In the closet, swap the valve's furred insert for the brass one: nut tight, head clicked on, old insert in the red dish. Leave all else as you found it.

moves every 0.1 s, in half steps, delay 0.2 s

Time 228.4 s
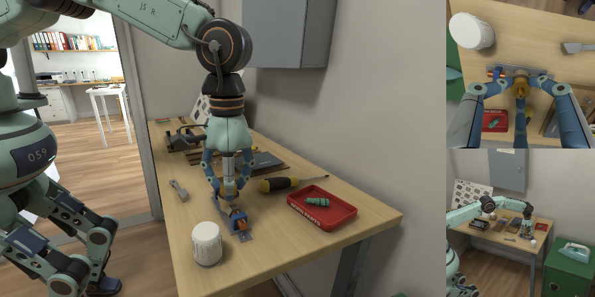C522 R501558341500600500499500600032t500476647i521512648m479512647e424463367

R500500500500504500500t500525487i470483480m527484482
R500500500500508500500t500524488i471484481
R500500500500526500500t500518492i479487488m520489489
R500498500500550500500t500516493i480487489m519490490
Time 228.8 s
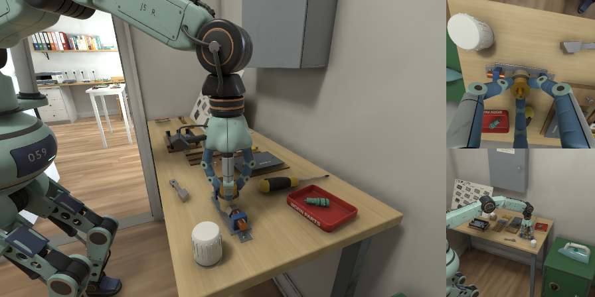C522 R501558341500600500501500600029t500477646i519512646m481511646e424463367

R500498500500576500500i480488489m518489490
R499500501499596499500i479489489m517488490
R499500501499606499500t500517492i477489487m519487489
R499500501501608499500t500519491i475487485m521485487
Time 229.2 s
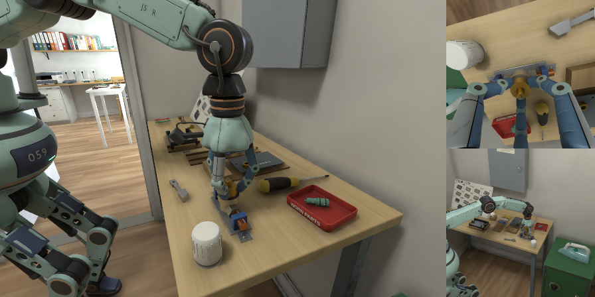C522 R501558341500600500544500590029t500478646i520510646m482512646e424463367

R500500500501608499500t500522489i473486483m524484484
R500498500500606500500i472485482m526483483
R499498501500608500500
R499500501499608499500t500522489
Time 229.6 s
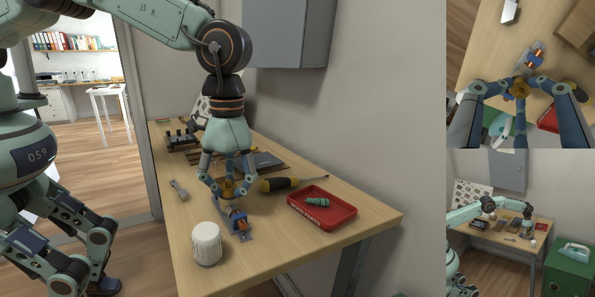C522 R501558341500600500595500530028t500478646i519510646m481511646e424463367

R500500500499608499500
R501498501501606499500
R501498501501606499500
R501500501499608499500
